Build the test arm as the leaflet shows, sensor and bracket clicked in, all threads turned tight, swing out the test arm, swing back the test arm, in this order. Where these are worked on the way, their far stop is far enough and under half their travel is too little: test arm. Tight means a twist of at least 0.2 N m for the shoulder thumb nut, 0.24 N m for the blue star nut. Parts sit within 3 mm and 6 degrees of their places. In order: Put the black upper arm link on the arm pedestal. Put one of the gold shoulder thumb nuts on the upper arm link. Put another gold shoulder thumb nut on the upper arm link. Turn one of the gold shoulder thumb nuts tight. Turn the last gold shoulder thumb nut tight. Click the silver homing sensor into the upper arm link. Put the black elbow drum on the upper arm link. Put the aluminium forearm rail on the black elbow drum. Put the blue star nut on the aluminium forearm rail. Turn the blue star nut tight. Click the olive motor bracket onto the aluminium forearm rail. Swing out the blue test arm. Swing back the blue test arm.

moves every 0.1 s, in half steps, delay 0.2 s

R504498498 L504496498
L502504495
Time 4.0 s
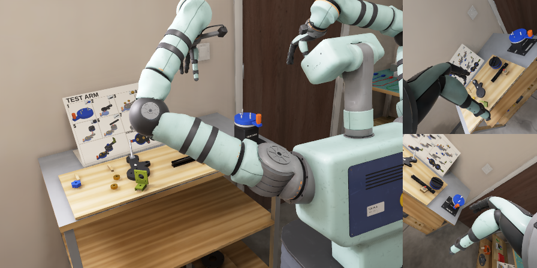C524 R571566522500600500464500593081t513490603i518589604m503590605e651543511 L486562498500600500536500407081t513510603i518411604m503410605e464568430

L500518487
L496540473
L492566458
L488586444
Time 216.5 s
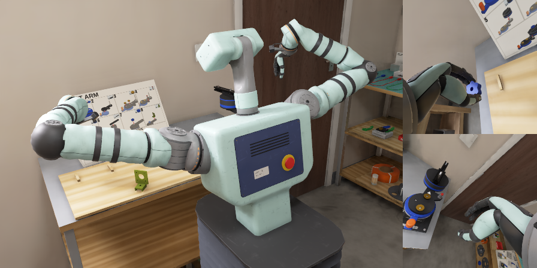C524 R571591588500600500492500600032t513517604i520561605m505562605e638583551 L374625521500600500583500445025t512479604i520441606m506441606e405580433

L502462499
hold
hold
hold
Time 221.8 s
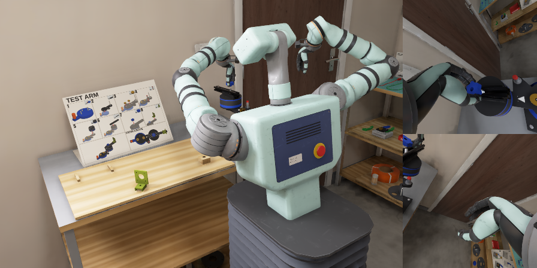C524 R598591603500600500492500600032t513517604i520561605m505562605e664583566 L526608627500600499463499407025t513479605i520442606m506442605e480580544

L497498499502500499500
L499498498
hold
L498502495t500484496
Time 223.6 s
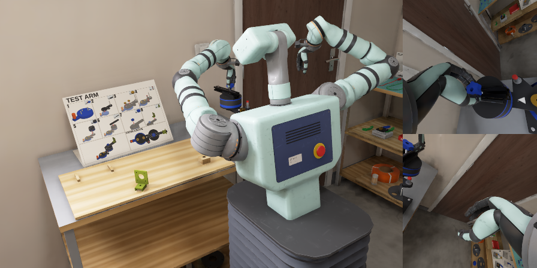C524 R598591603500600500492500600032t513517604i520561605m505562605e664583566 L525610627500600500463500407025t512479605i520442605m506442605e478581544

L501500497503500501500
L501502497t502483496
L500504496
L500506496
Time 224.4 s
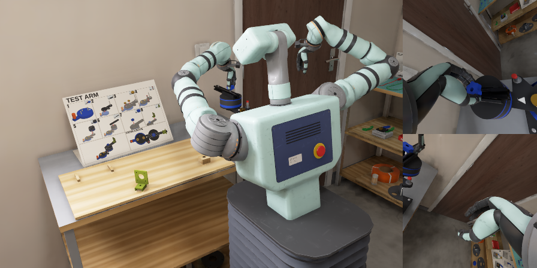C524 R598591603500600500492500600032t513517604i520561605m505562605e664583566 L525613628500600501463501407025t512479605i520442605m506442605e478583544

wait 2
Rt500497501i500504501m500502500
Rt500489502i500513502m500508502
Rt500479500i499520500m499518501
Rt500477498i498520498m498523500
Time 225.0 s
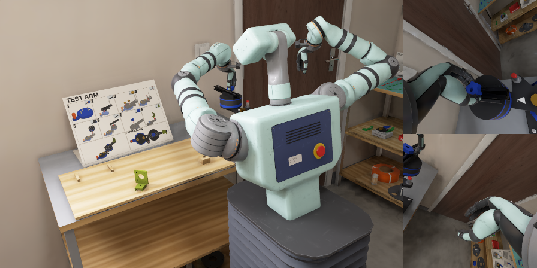C524 R598591603500600500492500600036t513515605i520564606m505563605e664583566 L525613628500600501463501407025t512480605i520442605m505442605e478583544

Rt500483497i498515497m498519498
hold
Rt500496499
hold
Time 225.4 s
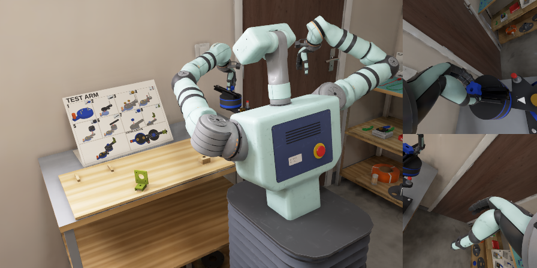C524 R598591603500600500492500600081t513492604i518587605m503587606e664583566 L525613628500600501463501407025t512480605i520442605m505442605e478583544

hold
Rt500505501i500496501m500497500 Lt502486496i499507498m499507497
Rt500513501i500489501m500492500 Lt501494499i500503499m500503499
Rt500517501i500485501m500487500 Lt500501500i500499500m500499500
Rt500514500i500488500m500487500 Lt500501500i500499500
Rt500506500i500491500m500487500 Lt500501500i500498500m500498500
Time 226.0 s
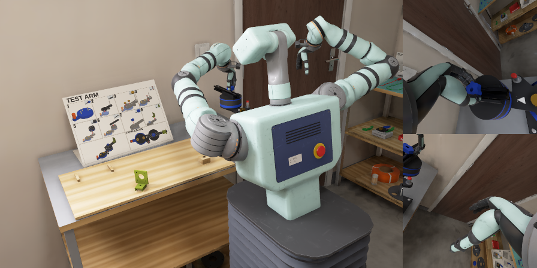C524 R598591603500600500492500600072t513498604i518581605m503584605e664583566 L526613628500600501463501407026t512480605i520442605m505441605e478583544

Rt500505500m500495500 L498498496t500502500i500498500m500498500
Ri500497500m500496500 Lt500505500i500496500m500496500
Rt500509500i500496500m500499500 Lt501508500i500493500m500493500
Rt500501500i500499500 Lt501505500i500495500m500495500
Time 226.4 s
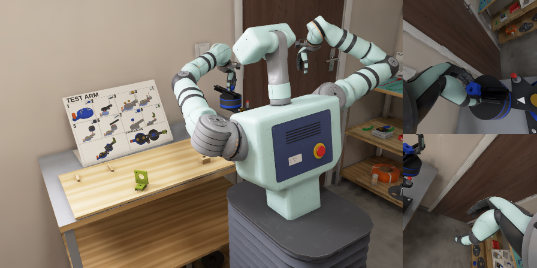C524 R598591603500600500492500600050t513508604i517570605m503571605e664583566 L525614628500600501463501407031t512483605i520439605m505439605e478583544

Rm500499500
hold
hold
hold
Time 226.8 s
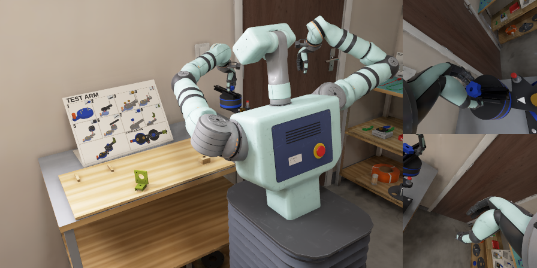C524 R598591603500600500492500600046t513510604i517568605m503569605e664583566 L525614628500600501463501407042t513488605i520434605m505433605e478583544

R491498500500498500500
R477500504498496501500
R455506512497490499500 L498494496
R430510519495484498500 L498492496
R409514526493480499500 L498482495
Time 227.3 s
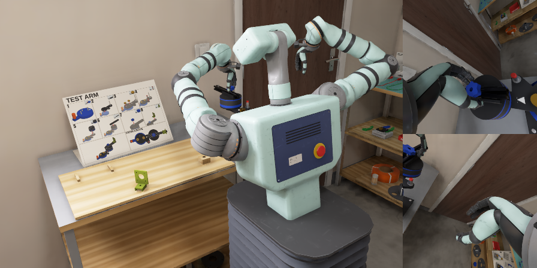C524 R595592604499600499489501599046t513510604i517568605m503569605e662580569 L526614628500600501463501407042t513488605i520434605m505433605e478583544

R393518531493476499500 L495470489
R387520532493474499500 L484464474500498500500
R385518533494474501500 L469466457500494500500
R385518533496474500500 L452476434500492500500e426476459
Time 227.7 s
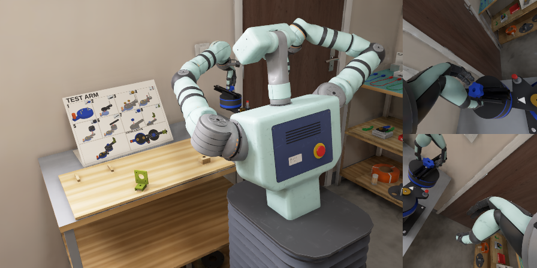C524 R574596611503600493474507596046t513510604i517568605m503569605e648569579 L525609627500600501463501407042t513488605i520434605m505433605e476580543

R385520533495474498500e405476548 L438490412500492500500e407478441
R383520533495474498500e399482544 L428500401498490501500
R385518533495474498500 L426502395497488499500
R399518529495476498500 L426506395497488499500
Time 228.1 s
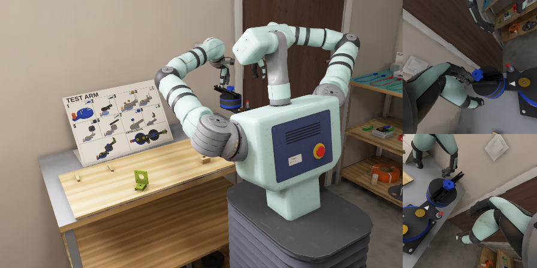C524 R546601620508599487454515588046t513510604i517568605m503569605e627563590 L511606609499600502470502405042t513488605i520434605m505433605e456575530

R412516525496480500500 L426506395497488499500
R438510517498484501500 L429504396496488500500
R460504509500490500500 L429504396496490500500
R482500504 L428504395496490500500
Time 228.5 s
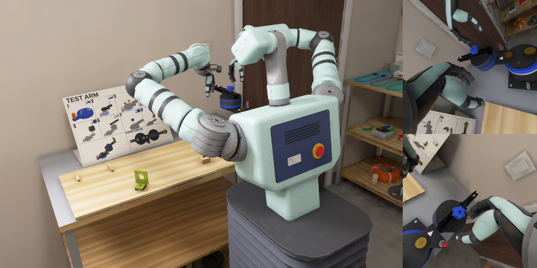C524 R528605626512598484442519579046t513510604i517568605m503569605e609564596 L497608590500600503478502403042t513488605i520434605m505433605e438574510

R496498500 L428506395496488500500
L429506396498488501500
L427506397498488501500
L427506397496488500500
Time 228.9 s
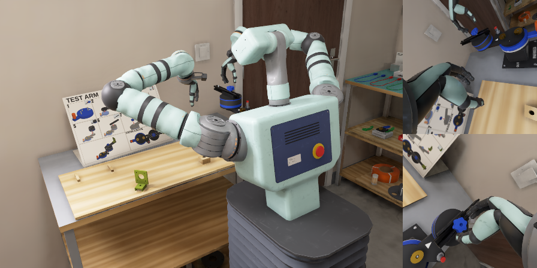C524 R525605627512598485440520578046t513510604i517568605m503569605e606564597 L480609567500600502486502401042t513488605i520434605m505433605e429575483

L427506397496488500500
L427506397496488502500
L427504397498490501500
L429504396497490499500
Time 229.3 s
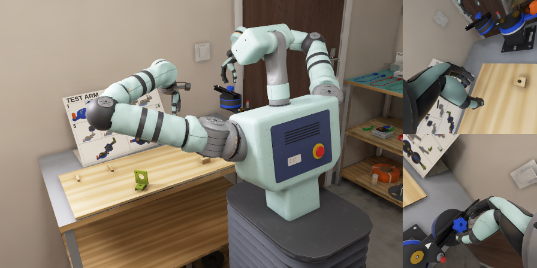C524 R524605627512598485440519578046t513510604i517568605m503569605e606564597 L464611545500600502495501400042t513488605i520434605m505433605e431578451

L429504398497488499500e568514388
L433504407498488501500e563520412
L443504418496490502500
L457504440
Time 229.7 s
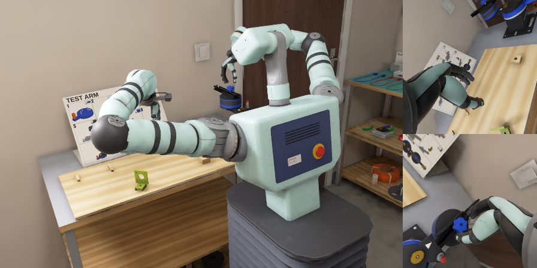C524 R525605627512598485440519578046t513510604i517568605m503569605e606564597 L448613524500600502503502400042t513488605i520434605m505433605e446581425

L474500463498496501500
L487498482
hold
hold
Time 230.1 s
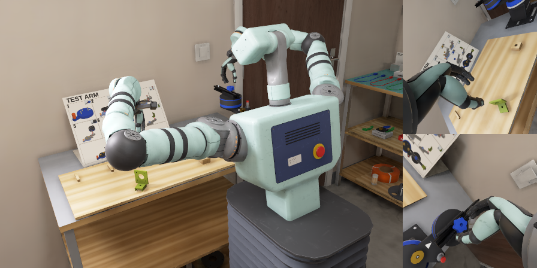C524 R524605627512598485440519578046t513510604i517568605m503569605e606564597 L439614512500600501508501400042t513488605i520434605m505433605e452583418

hold
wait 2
L506496499
R504498498 L507496501
hold
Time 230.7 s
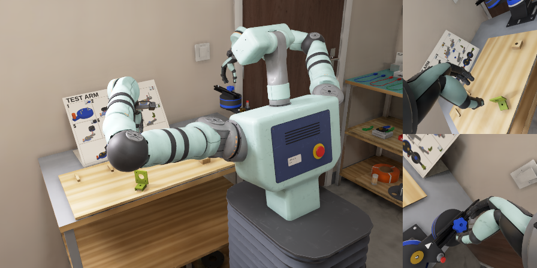C524 R525605627512598485440519578046t513510604i517568605m503569605e606564597 L439614512500600500508500400042t513488605i520434605m505433605e452583418

hold
R504500498t500501500i500499500m500499500 L502498499
R504506500500498500500t500504500i500498500
R505514502t501513499i500492499m500496500
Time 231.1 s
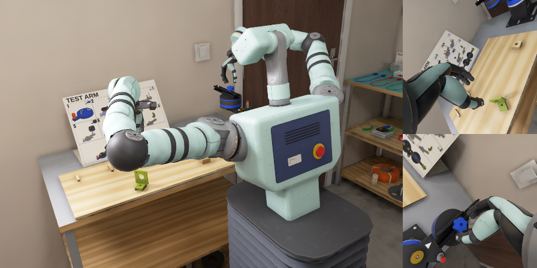C524 R525606627512598485440519578046t513510604i517568605m503569605e606564597 L439614513500600500508500400042t513488605i520434605m505433605e452583418

R503520503t500503500i500498500m500499500
R503520501t500497500i500501500m500499500
R504518498499500503500
R504514498
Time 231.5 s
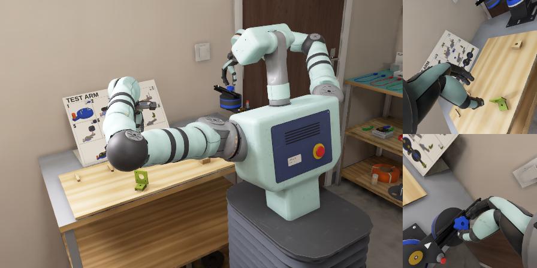C524 R525610628512598485439519577036t513517604i517564605m503567605e607566598 L439614513500600500508500400042t513488605i520434605m505433605e452583418

R502508499
R502502499
hold
hold
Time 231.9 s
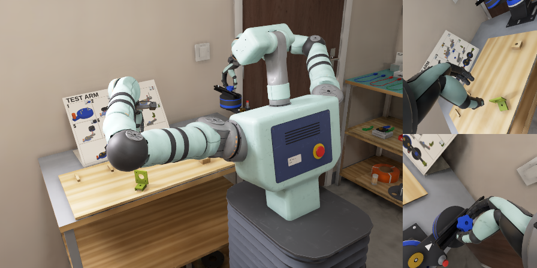C524 R525613628511598485439519577042t513512604i517566605m503567605e607567598 L439614513500600500508500400042t513488605i520434605m505433605e452583418

Rt500503500i500497500m500498500
Rt500505500i500495500m500495500
hold
Rt500504500i500495500m500495500
Rt500504500i500495500m500495500
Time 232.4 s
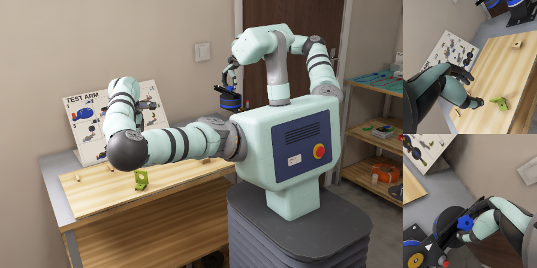C524 R525613628511598485439519577035t513516604i517562605m503563605e607567598 L439614513500600500508500400042t513488605i520434605m505433605e452583418

Ri501500500
Rt500503500i500501500m500501500
Rt500507499i500494499m500498499
Rt502522493i499482495m500492497
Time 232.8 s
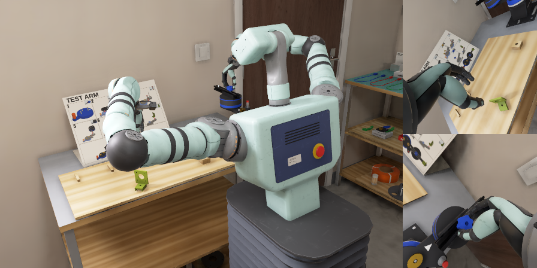C524 R525613628511598485439519577030t513519604i518561605m503561605e607567598 L439614513500600500508500400042t513488605i520434605m505433605e452583418

Rt504534485i499474490m501486495
R504498498500508500500t503528488i499478492m501488496
R504496498500548500500t502523491i500482494m500491497
R504496498499592498500t502521493i501484496m500492498
